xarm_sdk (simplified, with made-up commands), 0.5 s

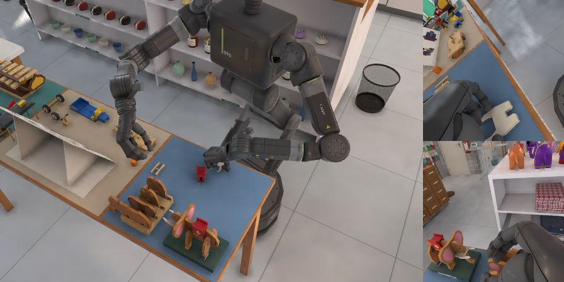R 575 51 252, -16 69 -71, 98 21 -1, 21, tips 15 29 124, 23 65 126, 6 65 125, -10 40 66, -21 39 60. L 320 128 0, 0 0 -100, -21 98 0, 24, tips 17 -20 106, 17 -73 108, 6 -45 63, -10 -42 56, -22 -42 51. Base. Camera 994 720 1149, -49 -45 -74, -67 74 0
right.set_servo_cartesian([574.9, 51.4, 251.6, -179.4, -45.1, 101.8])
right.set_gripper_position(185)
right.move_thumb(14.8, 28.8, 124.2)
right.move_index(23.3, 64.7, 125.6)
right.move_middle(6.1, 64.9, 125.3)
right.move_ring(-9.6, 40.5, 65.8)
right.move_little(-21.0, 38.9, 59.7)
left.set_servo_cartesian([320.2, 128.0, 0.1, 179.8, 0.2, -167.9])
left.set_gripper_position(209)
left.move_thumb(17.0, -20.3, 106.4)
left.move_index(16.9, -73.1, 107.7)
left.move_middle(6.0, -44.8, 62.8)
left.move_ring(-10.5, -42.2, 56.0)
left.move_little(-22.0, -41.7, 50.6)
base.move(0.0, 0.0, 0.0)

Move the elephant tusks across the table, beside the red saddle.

right.set_servo_cartesian([577.0, 44.7, 211.7, -179.4, -45.1, 101.8])
right.set_gripper_position(188)
right.move_thumb(14.7, 28.7, 124.2)
right.move_index(23.3, 64.9, 125.7)
right.move_middle(6.1, 65.0, 125.4)
right.move_little(-20.6, 38.7, 59.3)
left.set_servo_cartesian([320.2, 128.2, -1.0, 179.8, 0.2, -167.9])
left.set_gripper_position(215)
left.move_thumb(17.0, -19.3, 106.4)
left.move_index(16.9, -74.2, 107.6)
left.move_middle(6.0, -44.8, 62.7)
left.move_ring(-10.7, -42.4, 55.8)
left.move_little(-21.6, -41.7, 50.6)
